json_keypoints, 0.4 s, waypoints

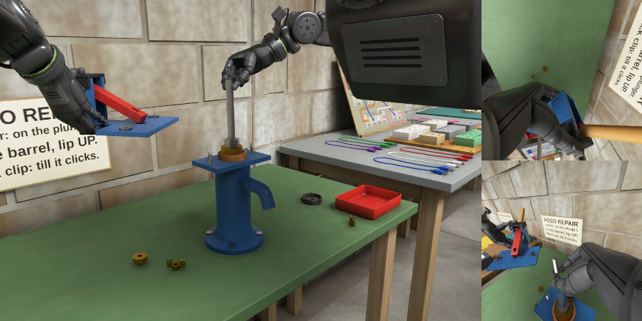R 479 51 357, -28 65 -71, 92 39 0, 3, tips 13 29 104, 13 50 105, 6 38 52, -9 36 47, -19 35 43. L 518 333 346, 75 -66 -7, 11 1 99, 81, tips 13 10 103, 19 -95 102, 4 -94 105, -9 -96 100, -24 -82 89. Base. Camera -193 462 414, 81 -52 -27, -55 -84 -2
{"right": {"points": [512.6, -26.6, 442.5, 468.7, 46.6, 357.3, 489.8, 55.6, 357.3], "thumb": [12.9, 28.7, 103.9], "index": [13.1, 50.3, 105.3], "middle": [5.5, 38.2, 52.3], "ring": [-8.6, 36.3, 47.2], "little": [-18.5, 35.5, 43.0]}, "left": {"points": [428.4, 412.6, 355.0, 523.4, 333.8, 396.3, 512.5, 332.6, 296.3], "thumb": [13.2, 9.9, 103.0], "index": [18.8, -95.0, 101.8], "middle": [3.8, -93.8, 105.2], "ring": [-9.4, -96.2, 100.0], "little": [-23.9, -82.2, 88.8]}, "base": [0.0, 0.0, 0.000]}

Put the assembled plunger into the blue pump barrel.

{"right": {"points": [511.4, -27.8, 437.6, 468.9, 46.0, 352.5, 487.3, 53.9, 352.5], "thumb": [20.1, 62.7, 85.0], "index": [22.0, 14.3, 81.4], "middle": [5.5, 38.2, 52.2], "ring": [-9.0, 35.8, 46.7], "little": [-18.2, 35.5, 43.0]}, "left": {"points": [426.9, 412.0, 357.7, 522.1, 334.1, 397.9, 510.7, 330.9, 301.5], "thumb": [16.5, -33.1, 102.9], "index": [16.1, -47.6, 106.0], "middle": [4.3, -61.9, 104.9], "ring": [-9.7, -73.7, 104.8]}, "base": [0.1, -0.2, 0.000]}
